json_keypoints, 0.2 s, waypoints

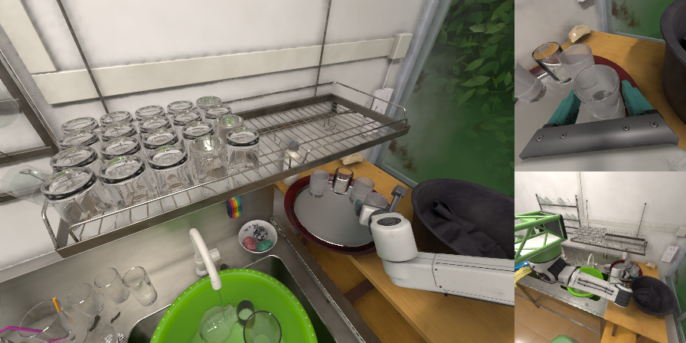R 886 -295 505, 71 -51 -49, -58 -81 0, 76. Base. Head -15 38. Camera 526 172 1015, 76 -21 -62, -26 -97 0
{"arm": {"points": [800.5, -234.0, 563.3, 913.6, -255.6, 504.6, 857.9, -333.7, 504.5]}, "base": [0.0, 0.0, 0.000], "head": [-0.263, 0.663]}

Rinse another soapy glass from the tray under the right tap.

{"arm": {"points": [799.8, -233.4, 563.5, 901.2, -271.3, 504.7, 868.8, -316.8, 504.7]}, "base": [0.3, 0.2, -0.001], "head": [-0.273, 0.658]}
